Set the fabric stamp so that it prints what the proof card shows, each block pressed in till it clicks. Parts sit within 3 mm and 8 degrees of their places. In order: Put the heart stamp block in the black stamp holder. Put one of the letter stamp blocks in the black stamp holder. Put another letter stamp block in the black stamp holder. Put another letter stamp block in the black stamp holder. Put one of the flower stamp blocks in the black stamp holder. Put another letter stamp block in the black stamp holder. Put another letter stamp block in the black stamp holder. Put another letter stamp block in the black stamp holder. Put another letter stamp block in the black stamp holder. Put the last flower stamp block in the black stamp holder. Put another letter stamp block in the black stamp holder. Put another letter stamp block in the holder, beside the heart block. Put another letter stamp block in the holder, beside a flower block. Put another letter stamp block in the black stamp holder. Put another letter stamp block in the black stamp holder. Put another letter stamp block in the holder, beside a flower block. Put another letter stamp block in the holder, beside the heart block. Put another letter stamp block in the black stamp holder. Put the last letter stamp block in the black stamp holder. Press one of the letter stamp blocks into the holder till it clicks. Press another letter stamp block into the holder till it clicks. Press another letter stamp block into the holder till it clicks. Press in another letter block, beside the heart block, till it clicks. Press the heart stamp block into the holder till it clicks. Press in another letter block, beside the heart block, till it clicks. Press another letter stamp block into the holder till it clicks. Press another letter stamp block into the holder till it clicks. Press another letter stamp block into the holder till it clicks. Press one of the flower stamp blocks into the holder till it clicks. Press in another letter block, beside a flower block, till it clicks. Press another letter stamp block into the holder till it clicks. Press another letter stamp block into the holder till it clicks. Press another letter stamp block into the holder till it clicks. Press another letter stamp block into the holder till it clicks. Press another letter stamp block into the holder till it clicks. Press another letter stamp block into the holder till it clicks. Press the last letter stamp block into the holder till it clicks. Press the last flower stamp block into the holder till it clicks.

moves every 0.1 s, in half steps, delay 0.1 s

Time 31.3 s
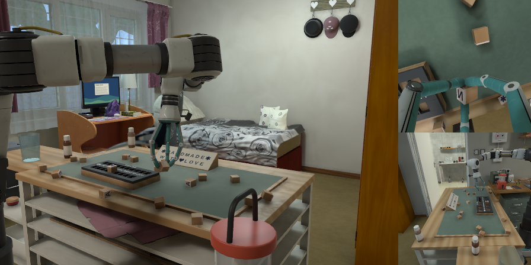C510 R472574532492599487513488402020t500494700i506503699m469518702e500488458

R432488556556480536500
R430490557558480532500e517544438
R427494560559480531500
R422498566560482529500
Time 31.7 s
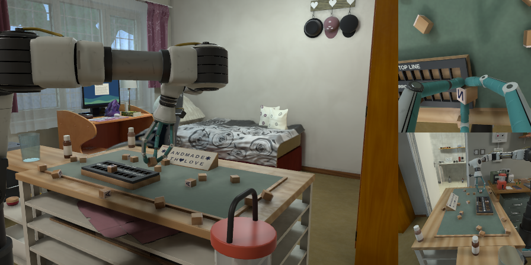C510 R461573543474595514523520405020t500494700i506503701m469518702e504494448

R417500569559482527500
R418504571552486524500
R423508568546488519500
R437516553532492514500
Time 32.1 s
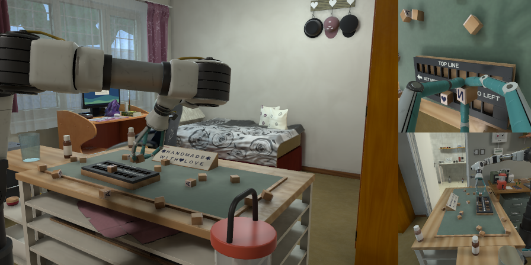C510 R448572555458583537526550418020t500494700i506503701m469518702e504503443

R455520537521494509500
R472516520
hold
R494502502503500500500
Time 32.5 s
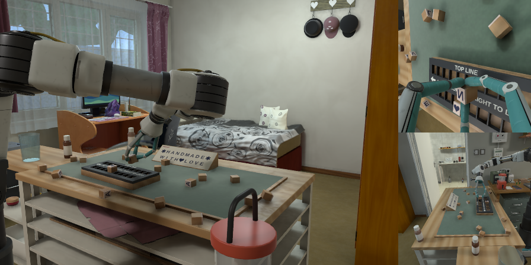C510 R441575561453576545526561425020t500494700i506503701m469518702e503510445

hold
hold
R496508498499500496500
R494516499500500493500
R494524499
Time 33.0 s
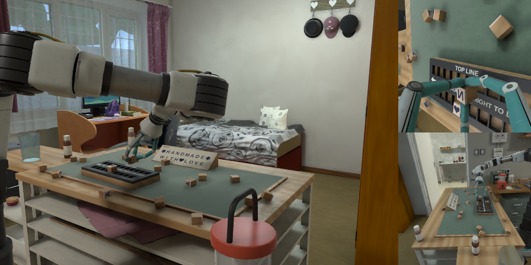C510 R441575561453575546526561425020t500494700i506503701m469518702e503510445

R496526501499502496500
R497524500
R497516500
R494510502499500498500
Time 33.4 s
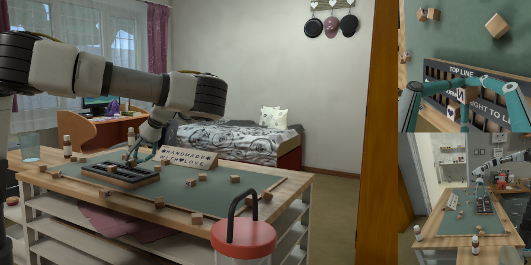C510 R440579562455577546527560425020t500494700i506503701m469518702e503511446

hold
R490502500
R493502497501500502500
R498506497499500513500
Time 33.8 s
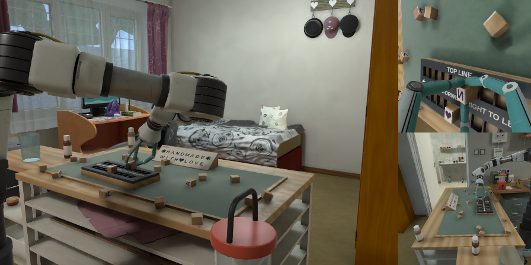C510 R440581562455577545527560425020t500494700i506503701m469518702e502512446

R505510497500500524500
R510518497500500537500
R513520498503500542500
R509516499503500535500
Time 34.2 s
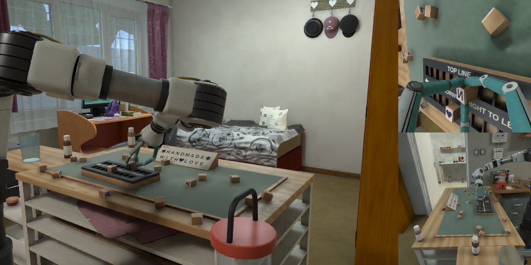C510 R440582561448573545522562425019t500493700i506503700m470518702e502516444

R503510498t500500499i500501499
hold
Rt500499499i501502499
Rt500500499i500502500
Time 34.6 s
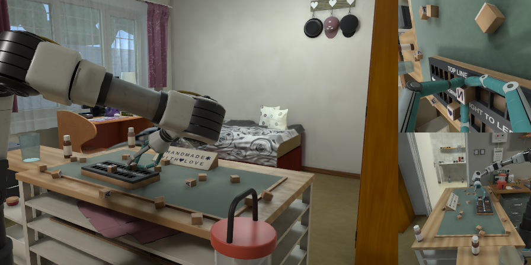C510 R441584561438564545512565425020t500493699i506503700m470518702e500524441

Rt500501500i499503500
Ri498503500m495503500
Rt500502501i497502501
Ri497501501m494503501
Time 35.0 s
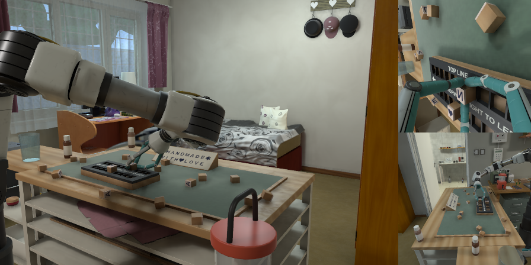C510 R441584561438563546512565425020t500493699i506504699m469518702e500524441

Rm496502500
Rt500500499i499500500m498501500
Ri500499499m500500499
Ri503500500m501500500
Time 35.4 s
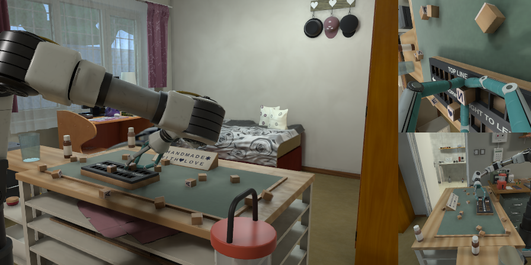C510 R441584561438563546512565425024t500493700i504504700m463522702e500524441

Ri502500499m500500499
Ri501500500m498501499
Ri501500500
Ri501500501m499500499
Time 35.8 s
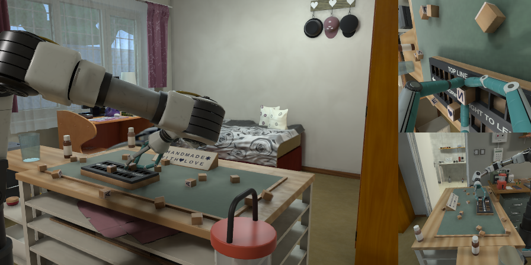C510 R441584561438563546512565425025t500493699i505503699m463522701e500524441

hold
hold
hold
R500484503e503488500
R504468502
